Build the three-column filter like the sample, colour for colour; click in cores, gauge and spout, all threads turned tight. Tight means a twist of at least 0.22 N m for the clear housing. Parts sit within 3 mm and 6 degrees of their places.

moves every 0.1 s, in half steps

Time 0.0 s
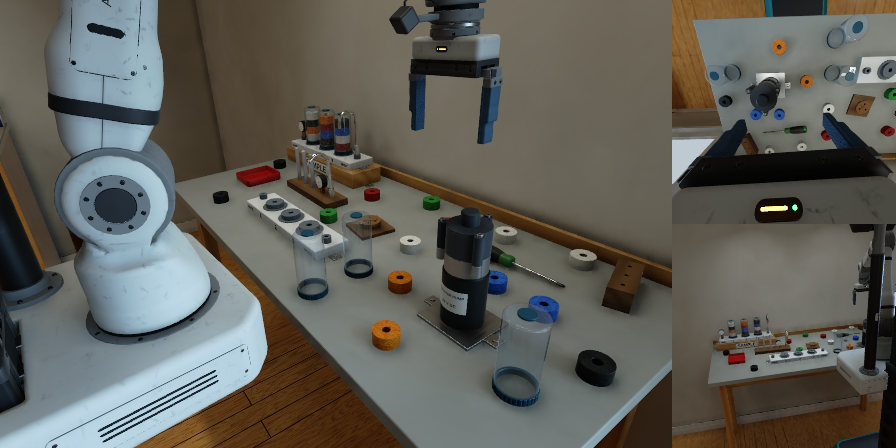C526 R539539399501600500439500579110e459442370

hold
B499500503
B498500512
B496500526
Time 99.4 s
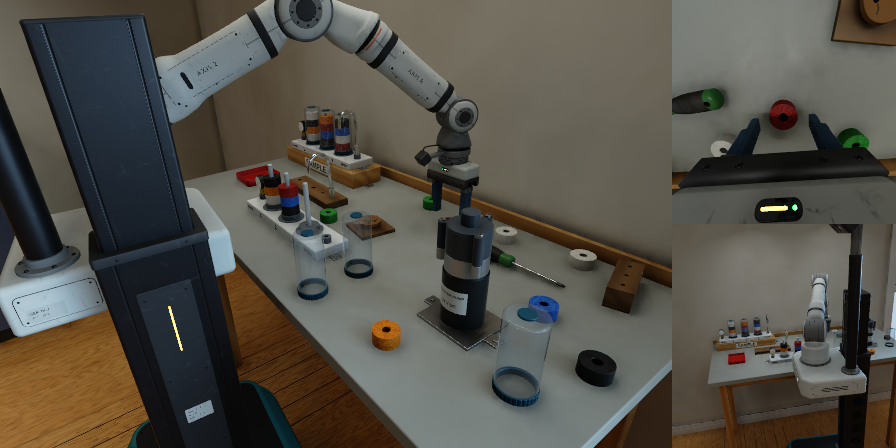C526 R560606471500600500444500583070e485495456

R502502499
hold
hold
hold
hold
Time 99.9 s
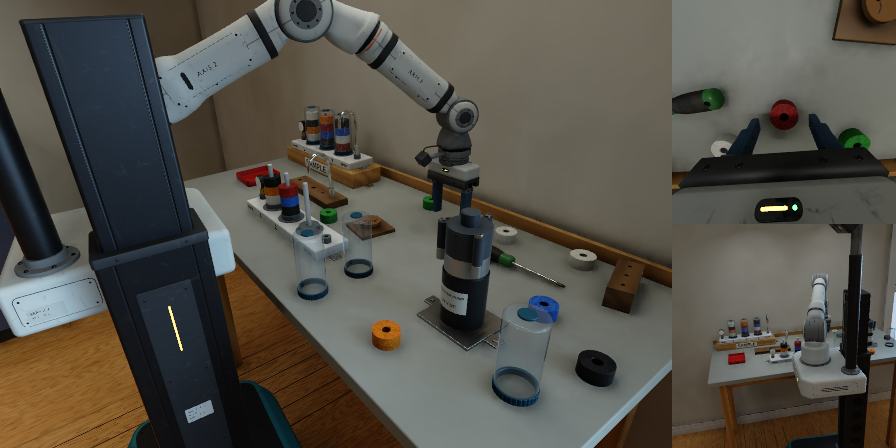C526 R560606471500600499444501583070e485495456

R500520500
R498538501502502499469
R498532501
R500510500500500500500
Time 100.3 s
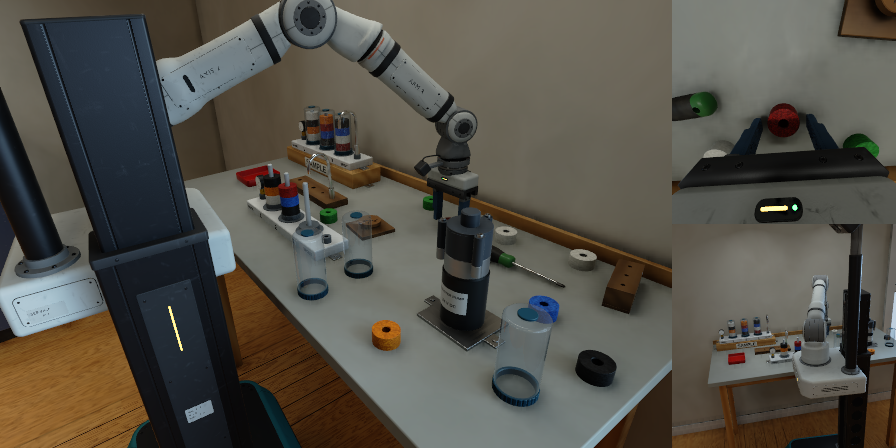C526 R560612471500600500445500583059e486498456

R500500500
hold
hold
hold
hold
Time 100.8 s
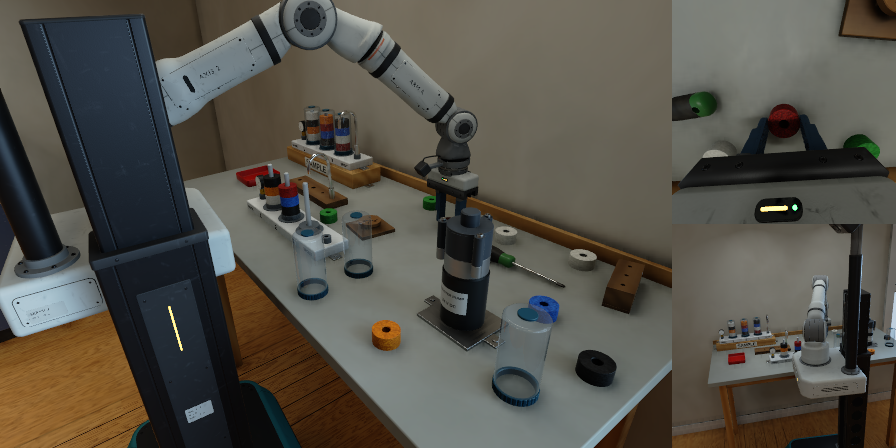C526 R560612471500600500444500583044e486498456

R473482499
R445462499
R424444497
R415440497
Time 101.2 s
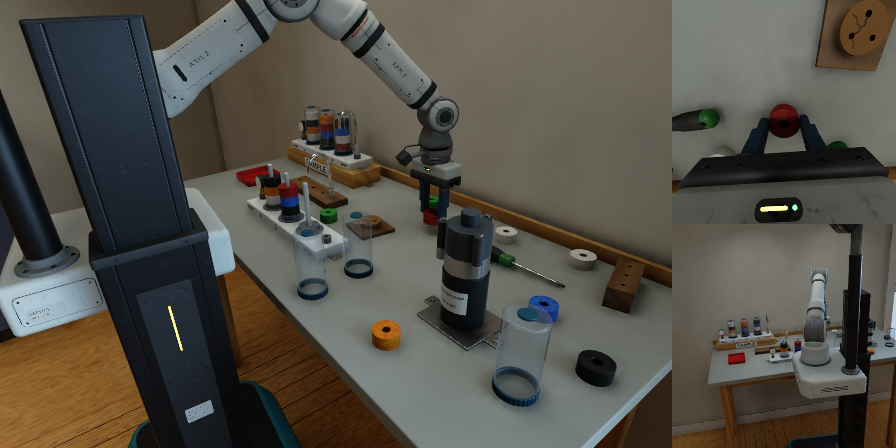C526 R548603471501600500444500583044e480487456

R411440497
R409440498
R409444498
R406448497
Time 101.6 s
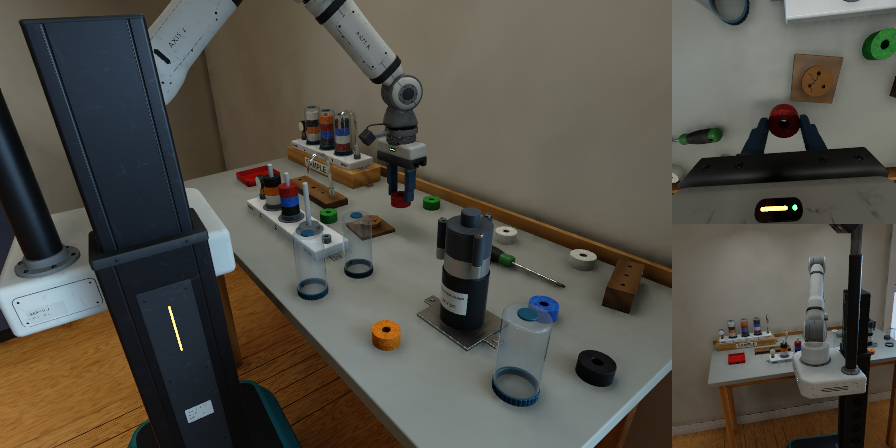C526 R529591470501600500444500583044e466469455

R403448496
R404448498
R406450497
R406450497
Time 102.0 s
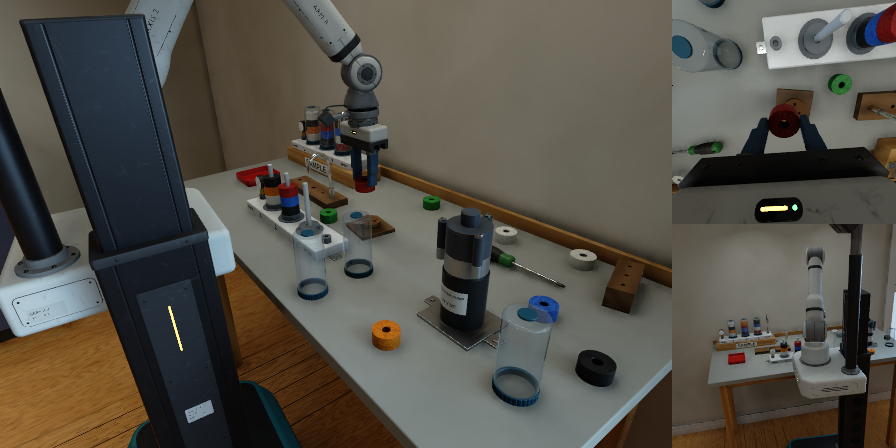C526 R509581470501600500444500583044e450455453

R406450497
R404452498
R402462497
R403476496
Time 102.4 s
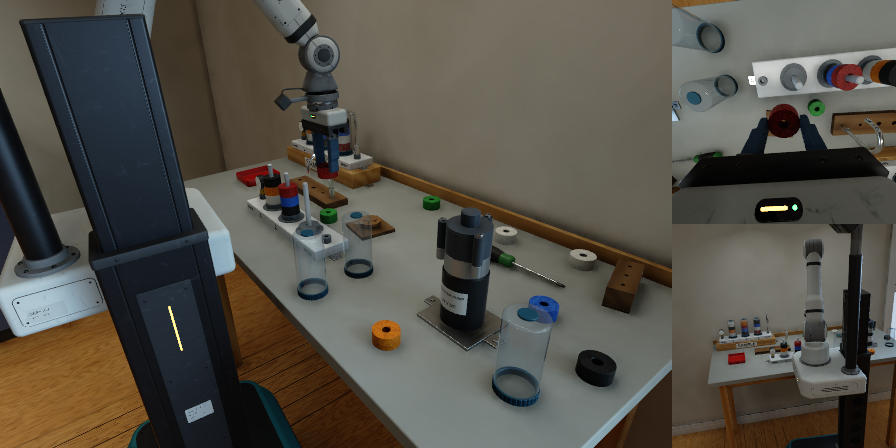C526 R488572469501600500444500583044e430446449

R422496498
R447510500
R471514500
R487508500
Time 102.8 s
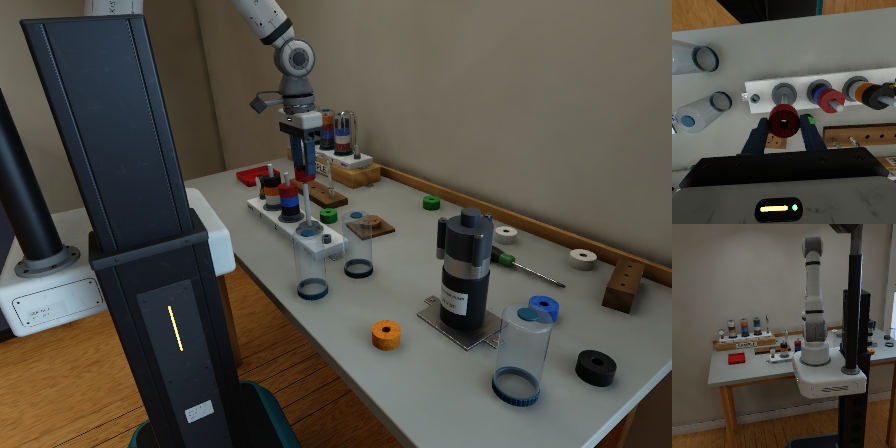C526 R478574469500600500444500583044e422443448

hold
hold
hold
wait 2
R500508500
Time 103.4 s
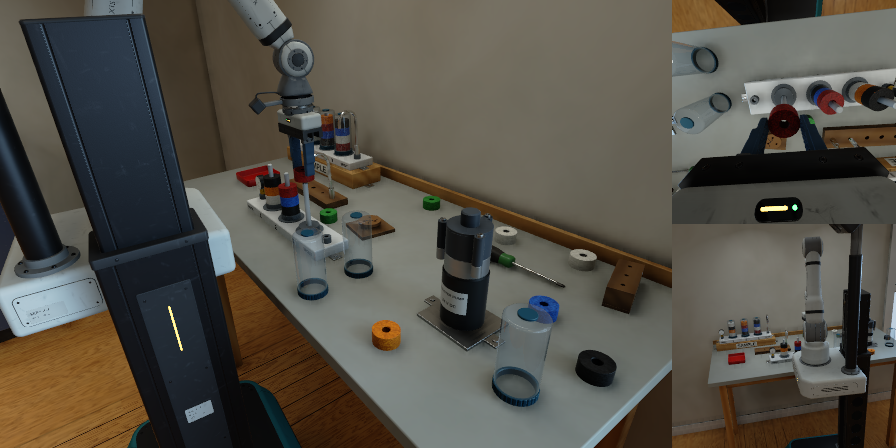C526 R478574469500600500444500583044e422443448

R500520500
R502530499
R500538500
R500556500
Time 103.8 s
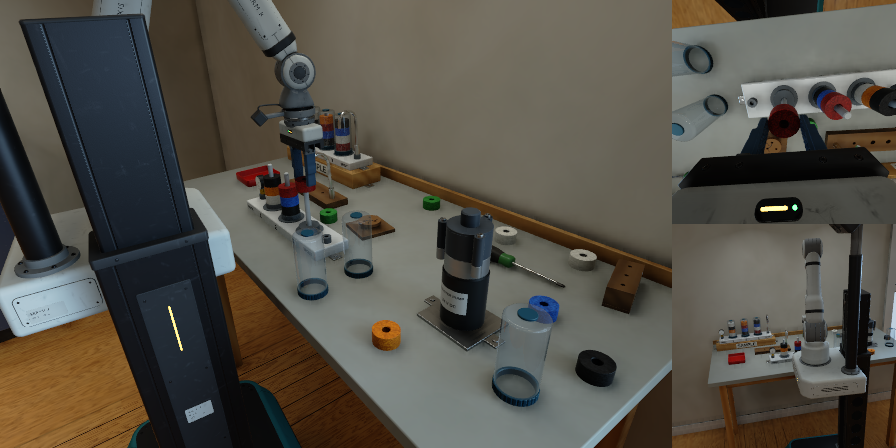C526 R478581469500600500444500583044e428445450

R500574500
R500580500
R500574500
R500556500
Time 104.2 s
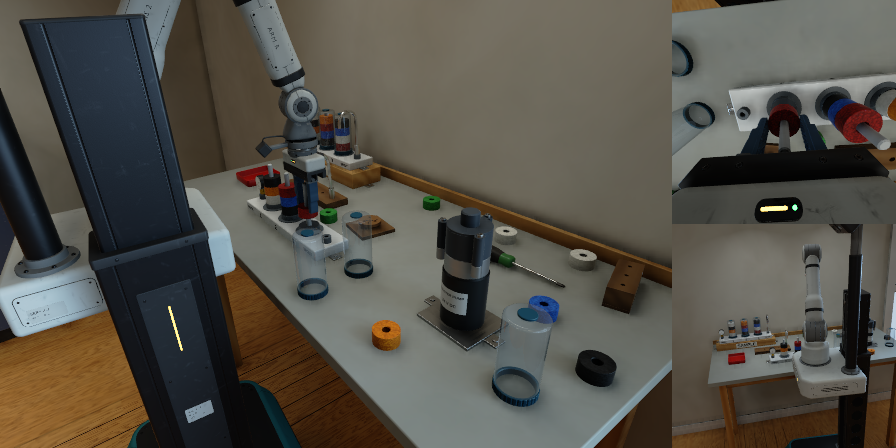C526 R478597469500600500444500583044e443452455

R500538500
R500518500
R500506500
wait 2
R500498500500500500510
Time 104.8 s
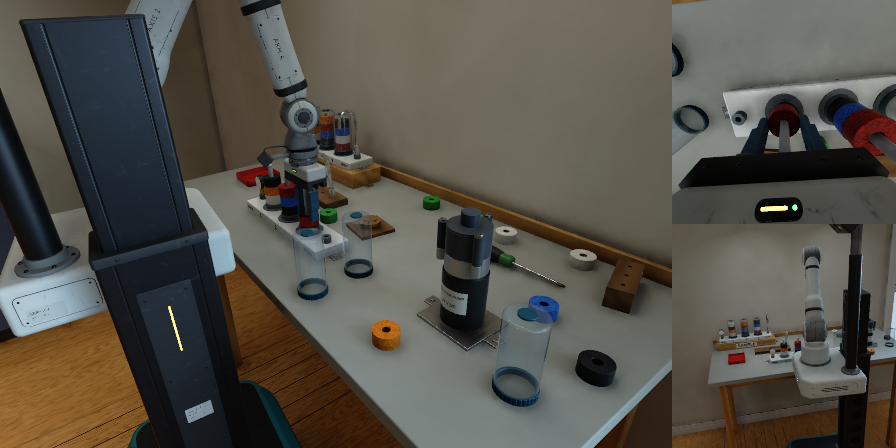C526 R478601469500600500444500583044e448455457

R500498500500500500508
R500500500
hold
hold
hold
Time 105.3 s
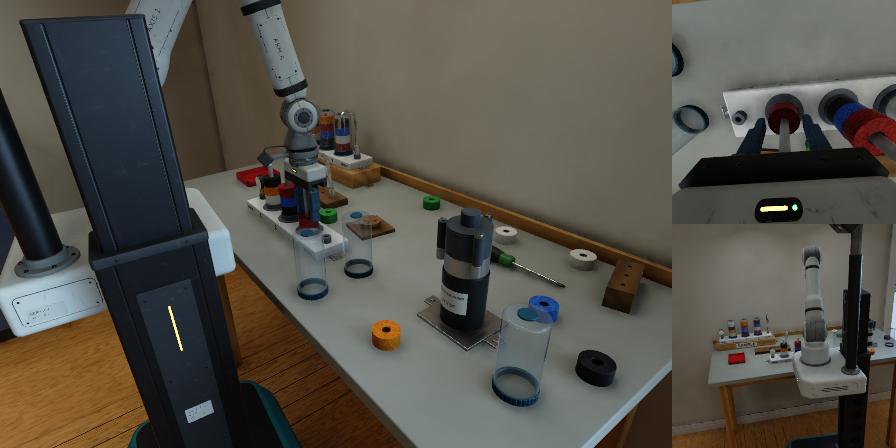C526 R478601469500600500444500583052e448455457

R500482500
R500450500
R498420501500498500500
R497402503
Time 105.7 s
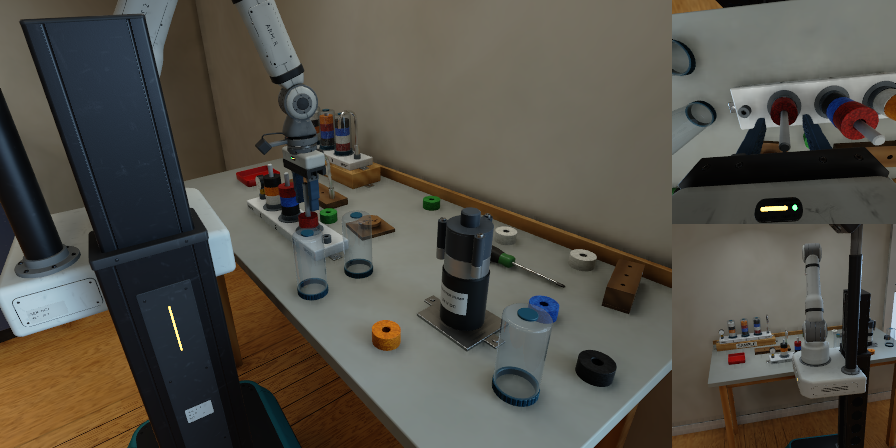C526 R478592469500600500444500583052e439450454

R492404517500494500518
R482420541500484500500
R466442564500474500500
R453466581501468502500
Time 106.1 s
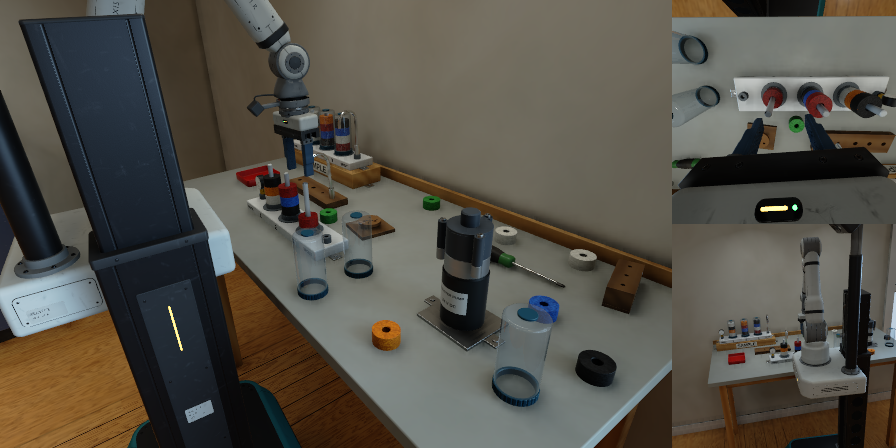C526 R474574476501600500435500576064e421443451

R444480585501466502500
R437484584501464502500
R439486574500466500500
R449488556500474500500
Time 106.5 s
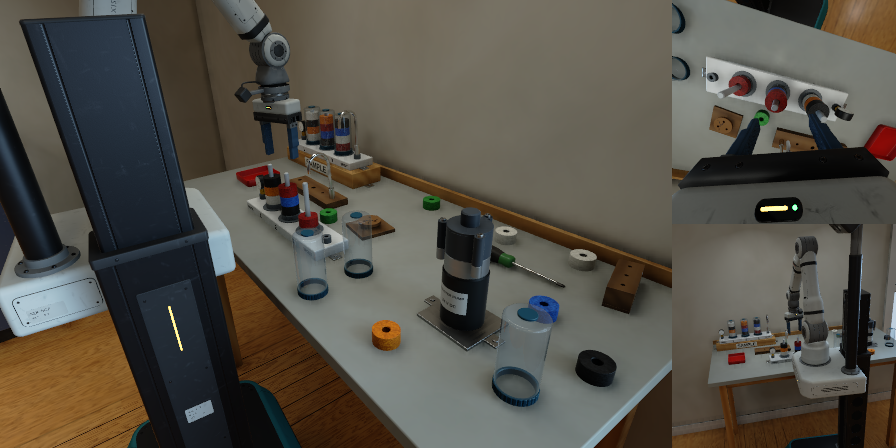C526 R461570494501600500418501558070e414442454

R466494536501484502500
R485498516501492502500
hold
hold
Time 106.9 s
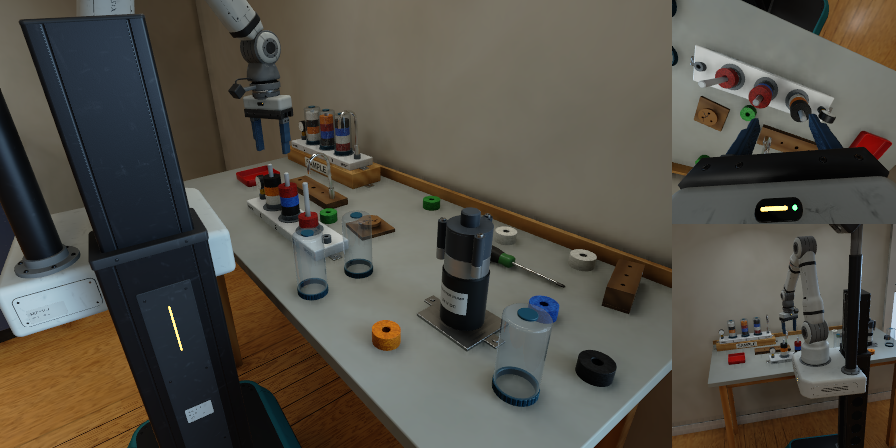C526 R457569498500600500414500551070e413442454

hold
B497500497
B490500493
B483500486
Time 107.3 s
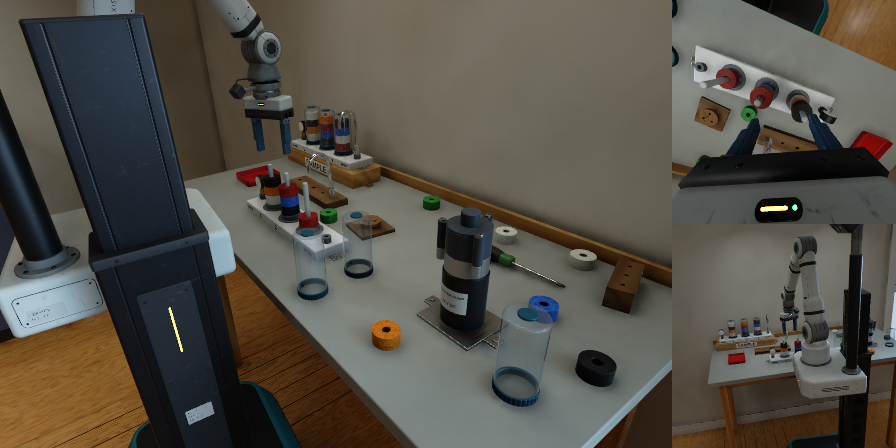C526 R458569497500600500414500551070e414442453

B477501477
B470501470
R502500499 B464501463
B459502458
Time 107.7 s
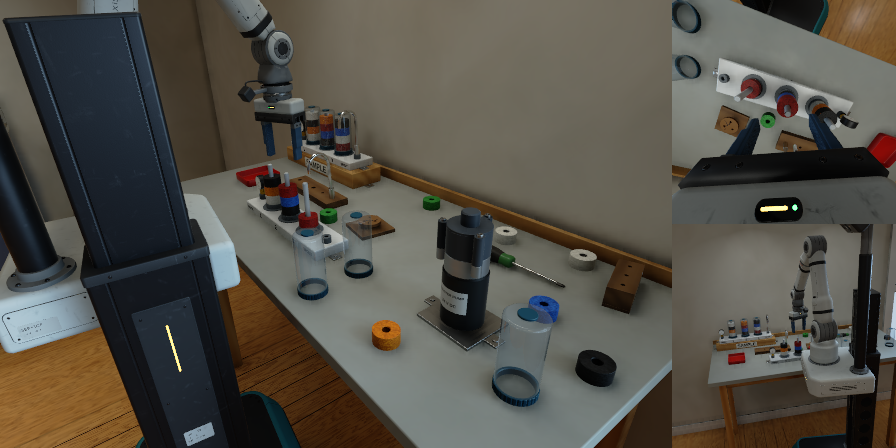C526 R467569483500600500417500555070e420442441

B454502452
B450503449
B448503446
B447504444
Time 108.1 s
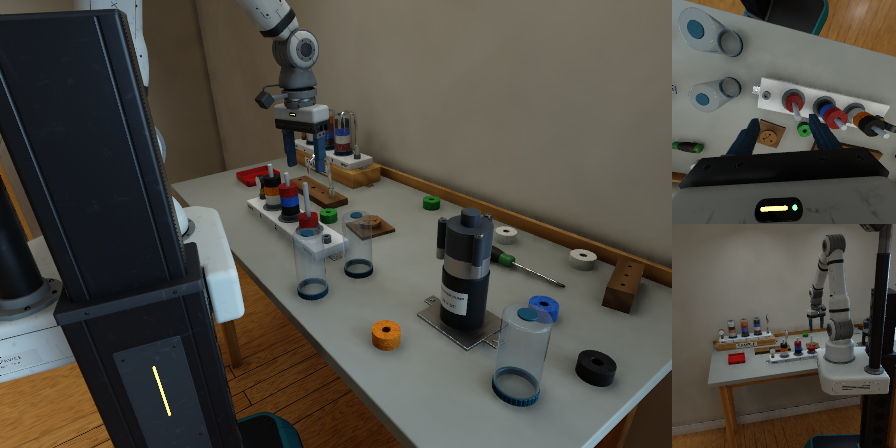C526 R482569458500600500423500564070e431442421

B446505443
B447505445
B449505449
B451506452
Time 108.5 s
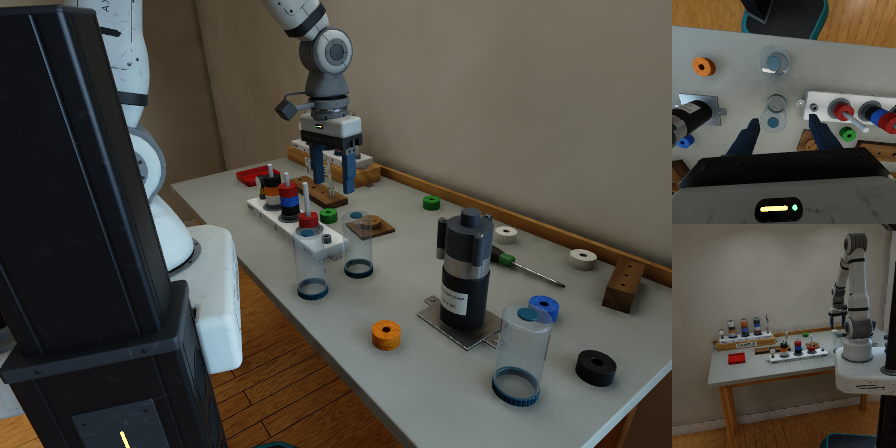C526 R497569427500600500432500573070e442442398

B454507459
B459507467
B464507476
B469508485
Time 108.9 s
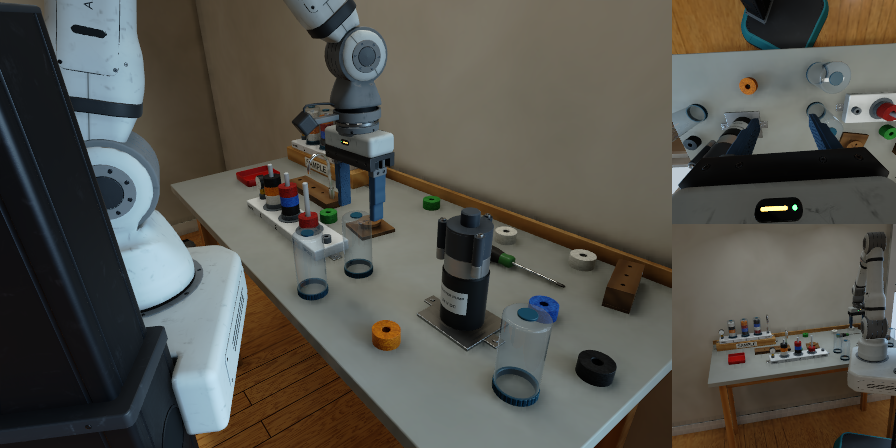C526 R507569400500600500441500581070e448442378

R496500502 B475508491
R499500503 B482508496
B488509502
hold
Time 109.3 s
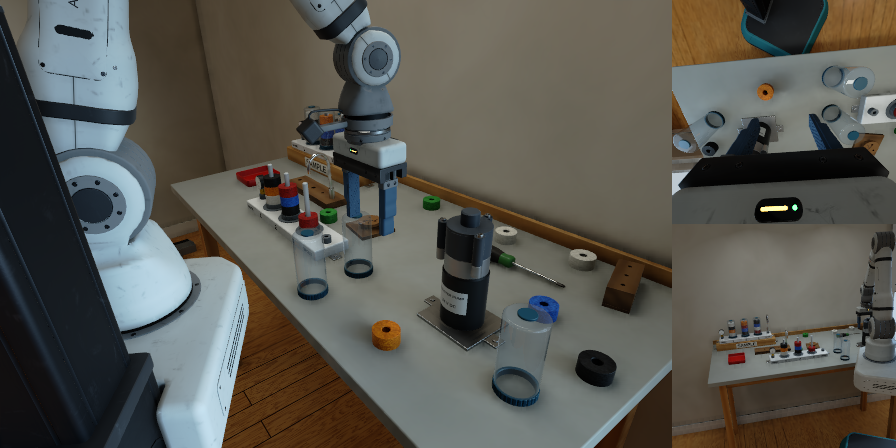C526 R509569390500600500444500583070e450442369

hold
hold
hold
hold
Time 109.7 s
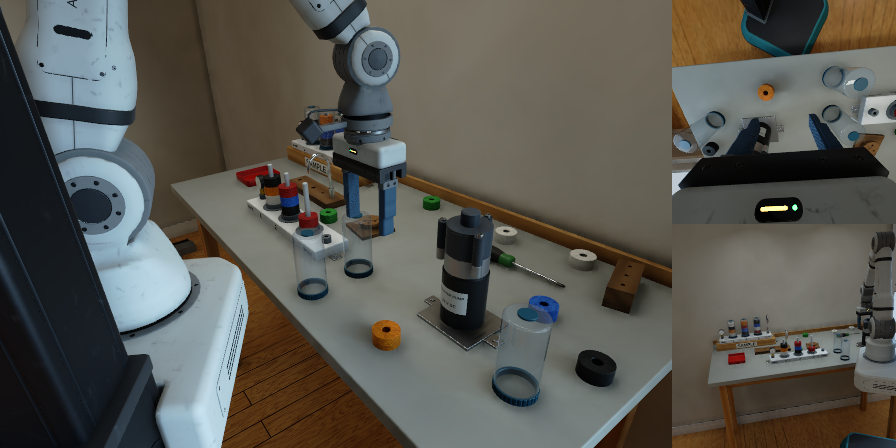C526 R509569390500600500444500583070e450442369

R524488520 B500500500
R550478541
R566476558
R576476560
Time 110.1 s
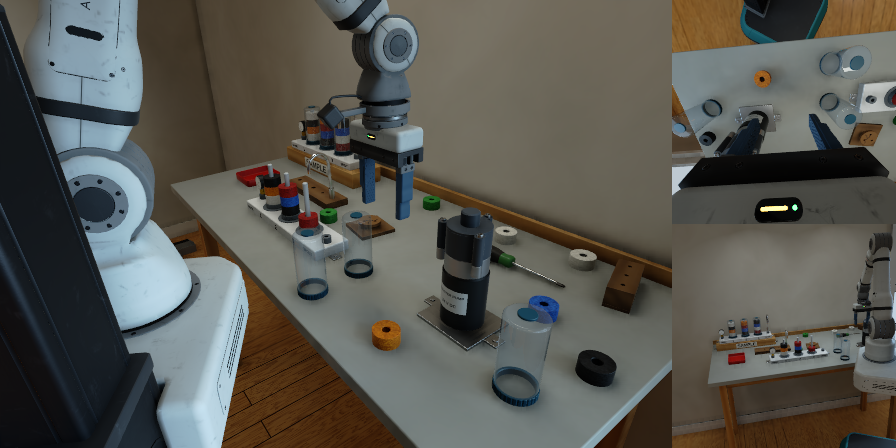C526 R517566398500600500444500583070e455443373

R580484564
R583496570
R583504570
R580512564
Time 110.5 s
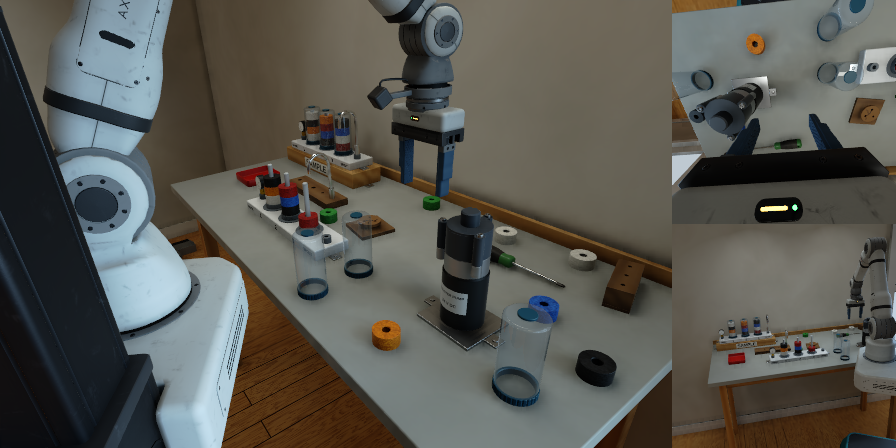C526 R535564412499600499444500583070e468449380

R577528562
R571546560
R571558558
R568560557
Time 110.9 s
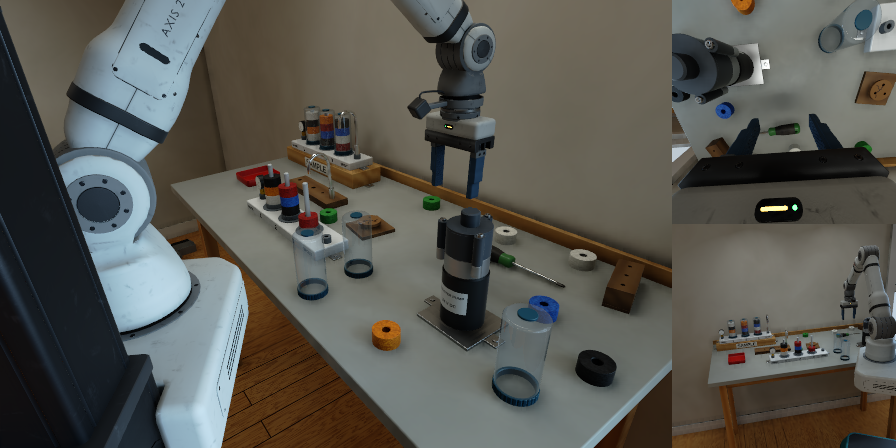C526 R552574426499600499444500583070e487464392

R567560555
R567562555
R567562555
R567562555
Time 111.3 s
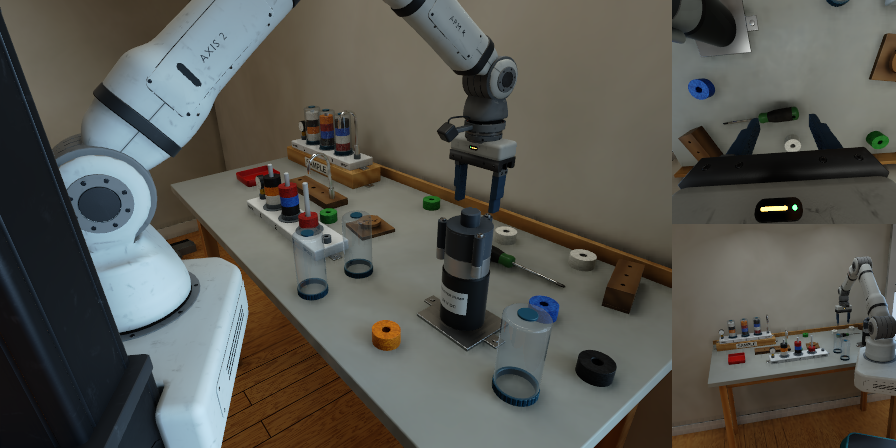C526 R565585436499600500444500583070e497476399

R567560555
R567560555
R567562555
R566560553
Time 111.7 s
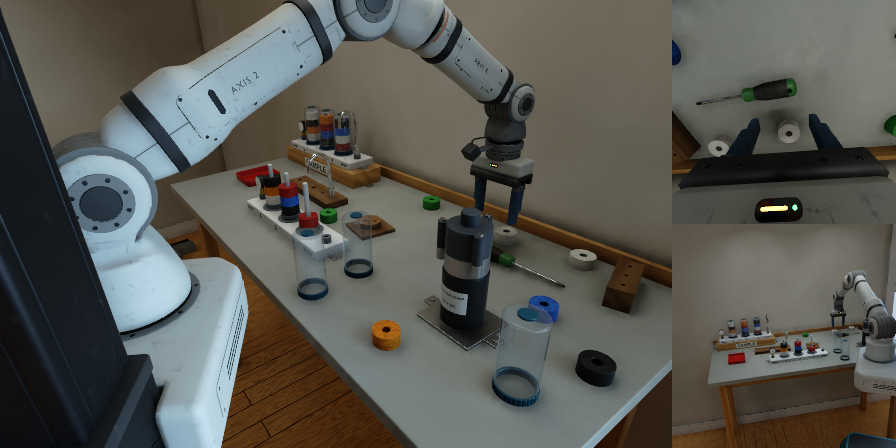C526 R579598448499600500444500583070e508497407

R552548542
R538532529
R523516516
R512508508
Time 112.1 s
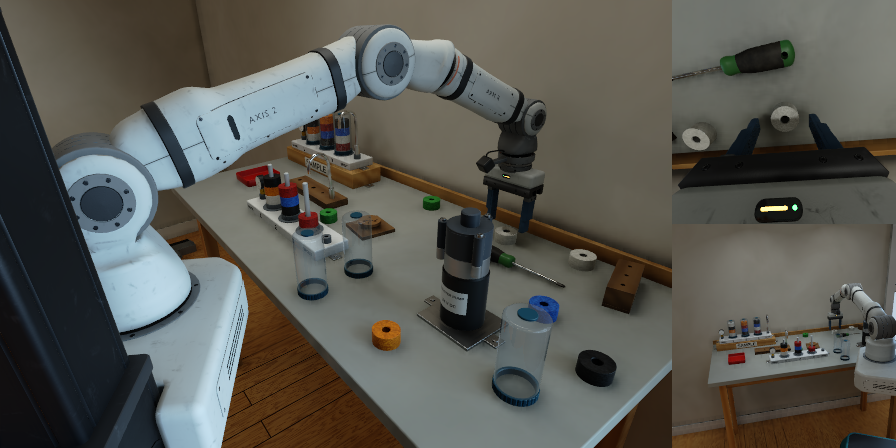C526 R587606455499600500444500583070e513515411

R504502505
hold
R500500500
hold
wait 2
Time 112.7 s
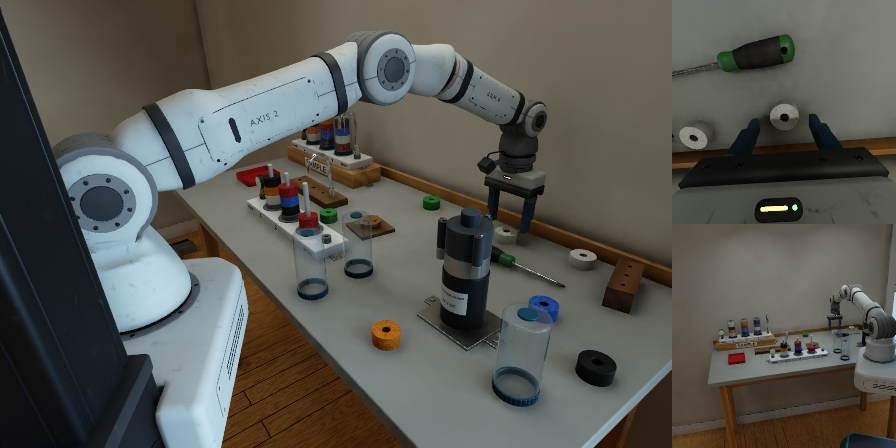C526 R588606455500600500444500583070e513516411

R500514500
R500528500
R500534500
R500528500
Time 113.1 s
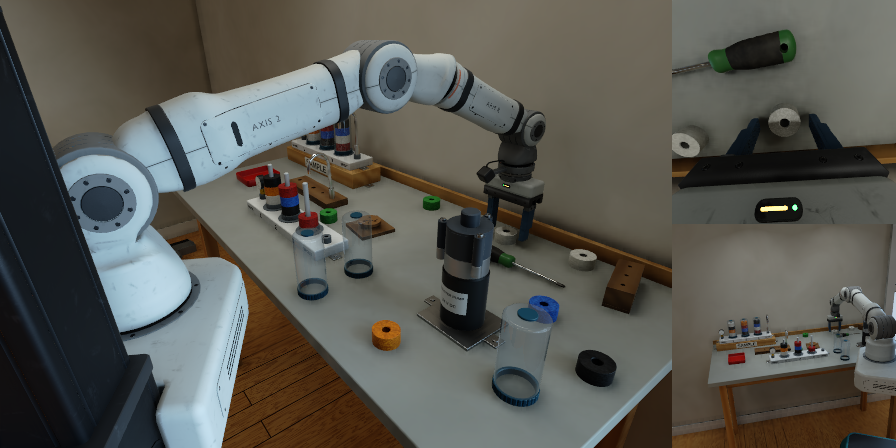C526 R588612456500600500444500583070e513519411

R497516499
hold
R500498500
R500500500500500500469
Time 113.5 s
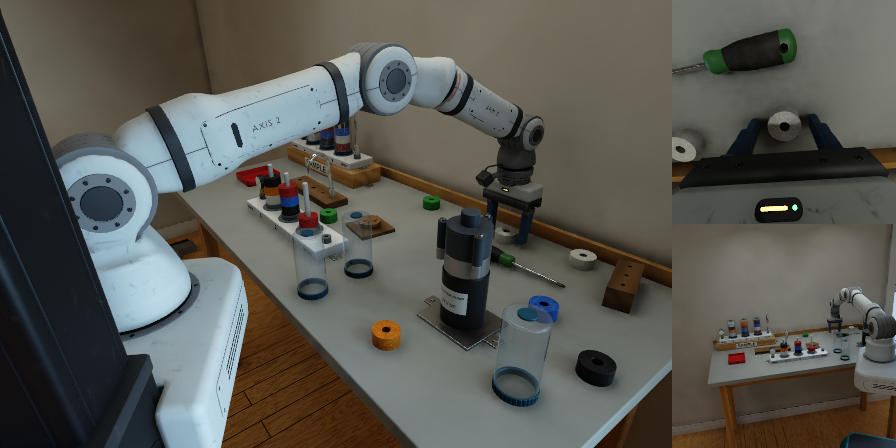C526 R588613455500600500444500583070e514520412

hold
hold
hold
hold
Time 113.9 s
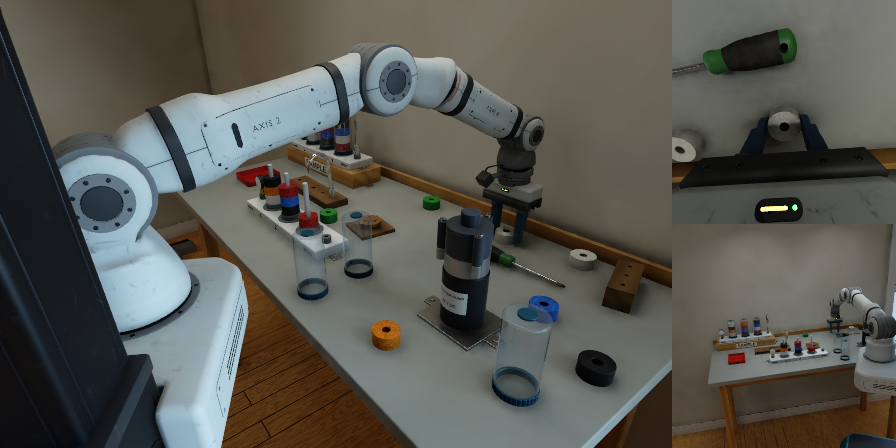C526 R588613455500600500444500583045e514520412

hold
hold
hold
R472488511
R440476523
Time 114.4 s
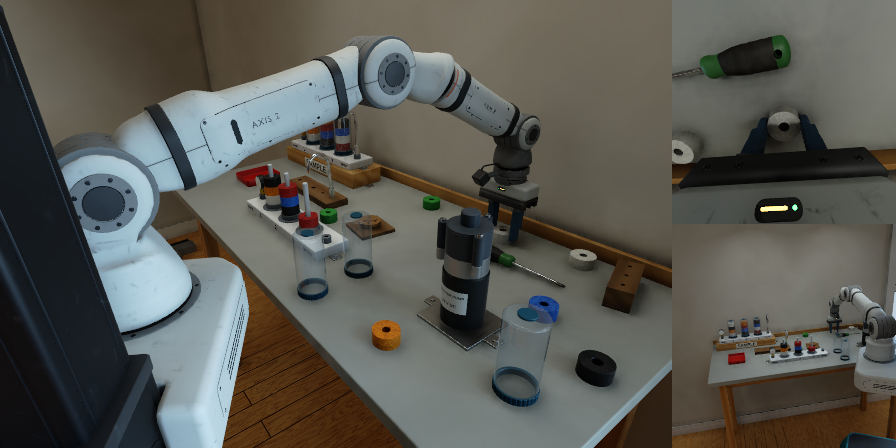C526 R584612457500600500444500583044e513518412

R416464532
R409462533
R406462534
R404462535
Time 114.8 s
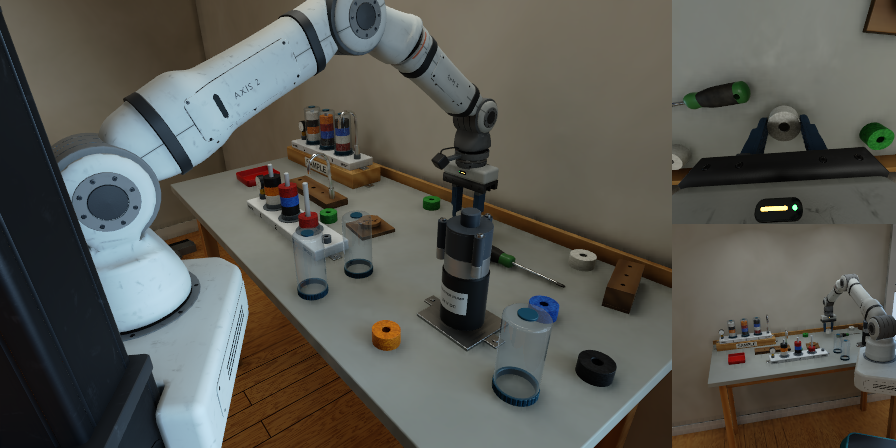C526 R565604464500600500444500583044e503499416

R404462535
R406462534
R406462534
R404460535
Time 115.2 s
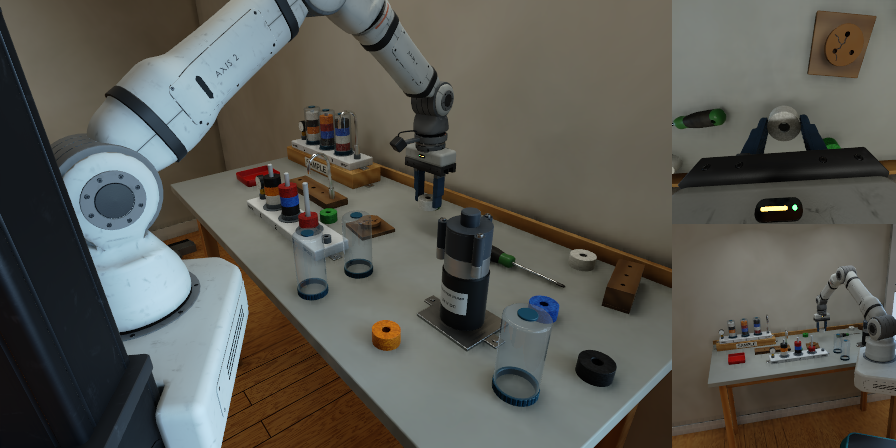C526 R544596472500600500444500583044e491486419

R404462535
R404462535
R406462534
R406462534
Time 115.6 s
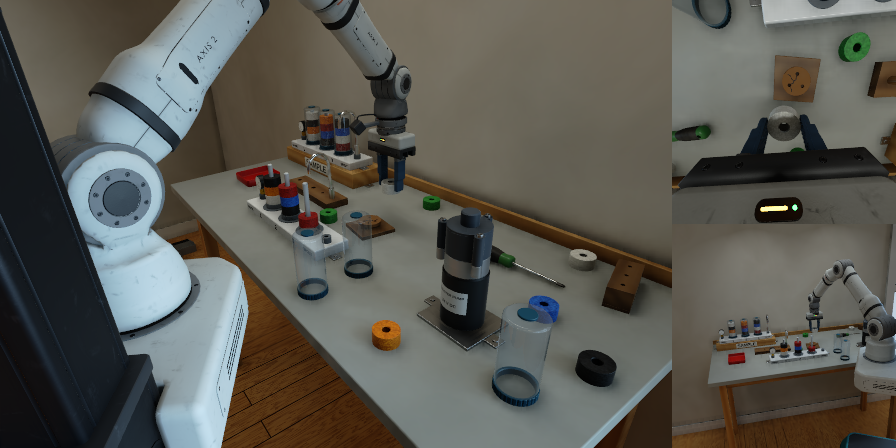C526 R524588479500600500444500583044e478476421

R406462534
R406462534
R406462534500500500500
R404462535
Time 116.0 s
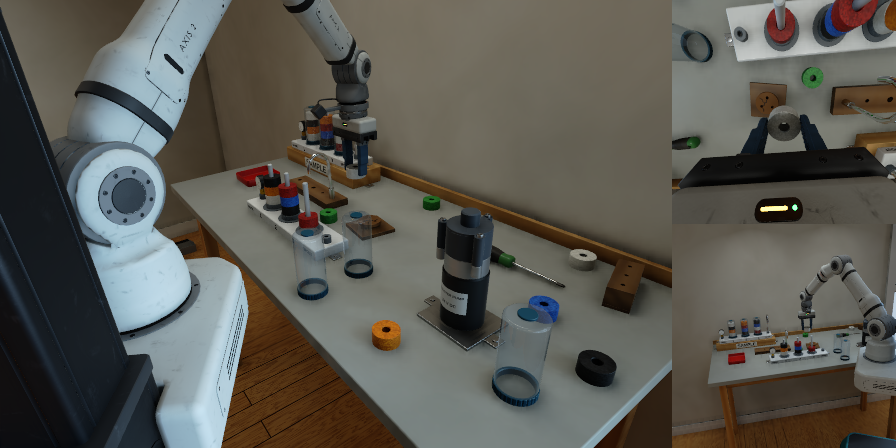C526 R504580487501600500444500583044e466468422

R404462535
R407464536
R407466536
R404470535
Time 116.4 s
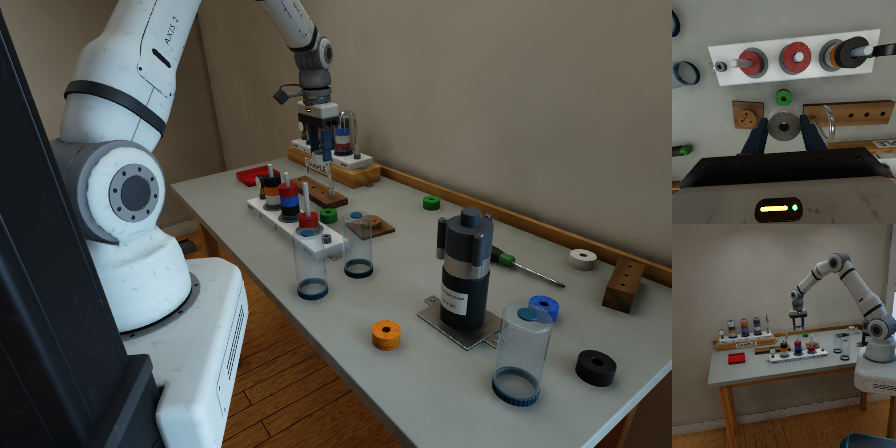C526 R483573495500600500444500583044e455464422

R402480536
R400494537
R399504538
R403508538
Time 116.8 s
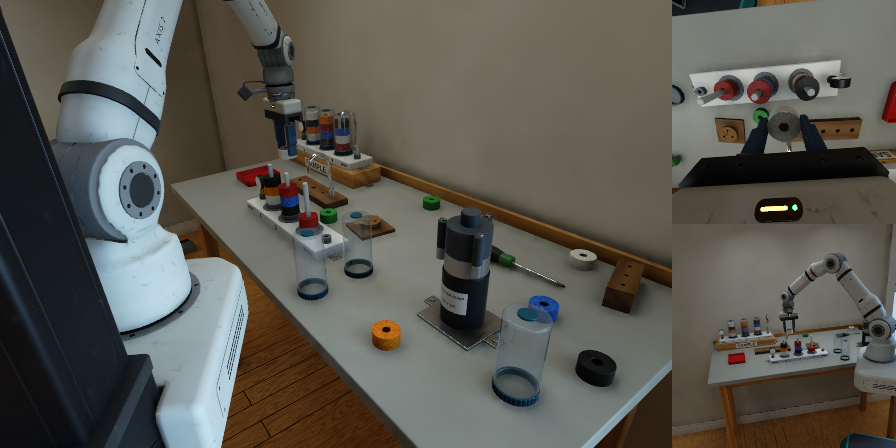C526 R462572503500600500444500583044e445464425

R425512528
R449514519
R472510511
R485504505
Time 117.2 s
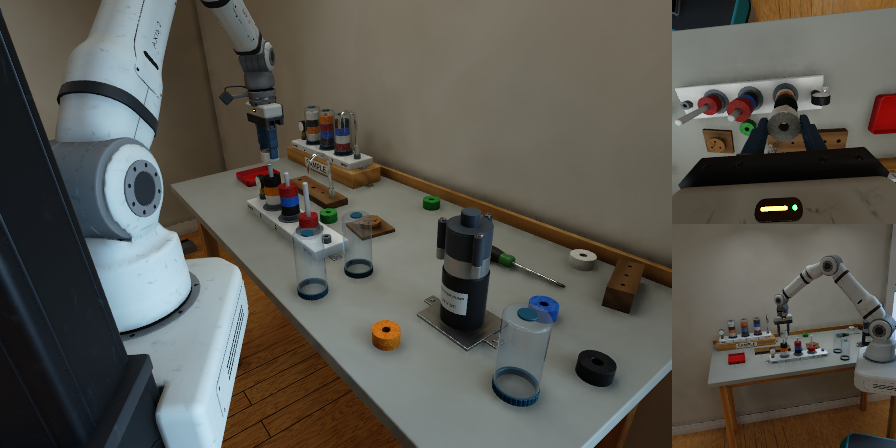C526 R452574507500600500444500583044e440466429

hold
R500500500
hold
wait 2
R500506500
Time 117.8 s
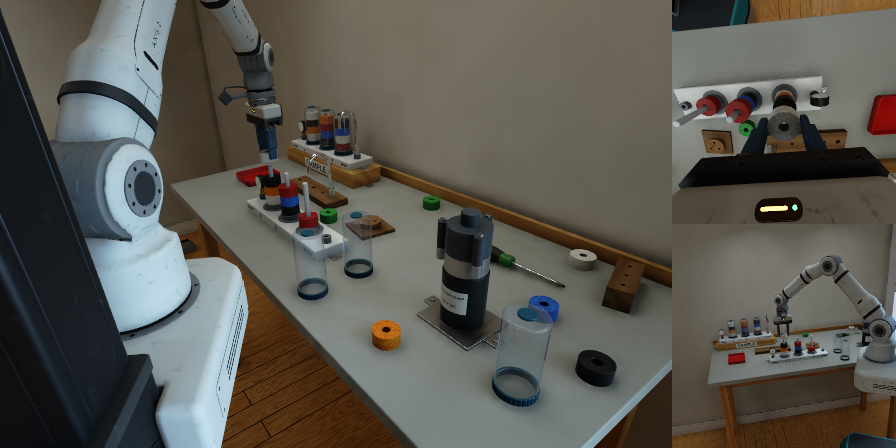C526 R452574507500600500444500583044e439466429

R501514502
R499520503
R501522502
R500526500
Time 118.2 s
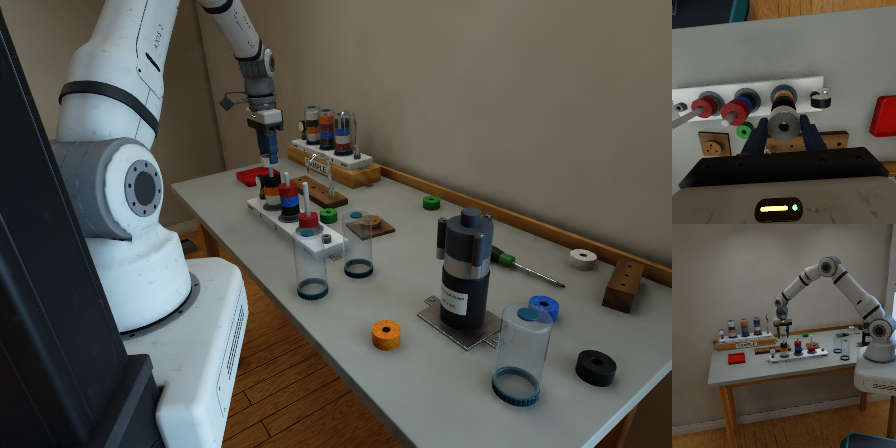C526 R452578507500600500444500583045e440468431

R500532500
R501532502
R502528499
R502516499
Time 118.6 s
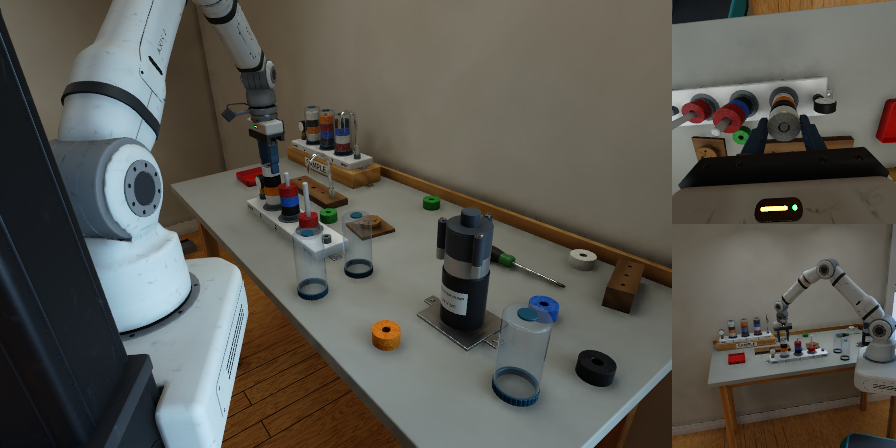C526 R452585507500600500444500583044e440470434

hold
hold
hold
R500500500500500500510
R500500500499500498508
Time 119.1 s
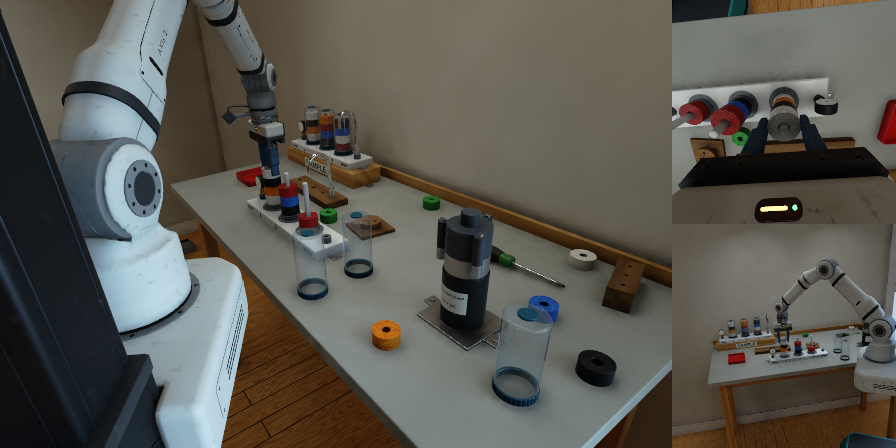C526 R452585507500600500444500583048e440471434

hold
R500500500
R502494499500500500517
R504468494
